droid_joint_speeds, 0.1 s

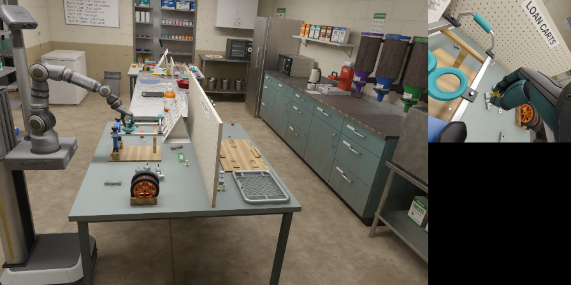R joints 19 -2 18 114 -12 32 20, 494 -11 232, 0 0 -100, 98 -20 0, 9, tips 13 28 104, 18 49 105, 4 50 105. Torso joints 582. Base. Camera 651 -1655 831, 18 90 -38, 98 -17 8

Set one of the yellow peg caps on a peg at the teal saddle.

[-0.08, 0.02, 0.04, 0.01, 0.18, 0.01, -0.27, 1.00, 0.000, 0.000, 0.000, 0.000, 0.000, 0.000, 0.000, 0.000, 0.000, 0.000, 0.000, 0.000, 0.00]
